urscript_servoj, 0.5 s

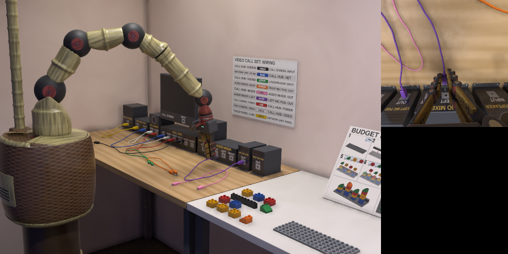R joints 30 32 39 66 8 33 -32, 657 -335 854, 19 -2 -98, 8 100 -1, 13. Torso joints 250. Base. Camera -850 -1828 1451, 66 72 -21, 74 -68 0
servoj([0.5213, 0.5559, 0.6890, 1.1441, 0.1408, 0.5746, -0.5536])
rq_move(230)
set_torso([0.250])
set_base([0.000, 0.000, 0.0000])

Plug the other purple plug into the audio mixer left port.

servoj([0.5149, 0.5756, 0.6741, 1.1254, 0.1299, 0.5956, -0.5337])
rq_move(255)
set_base([0.000, 0.000, 0.0002])
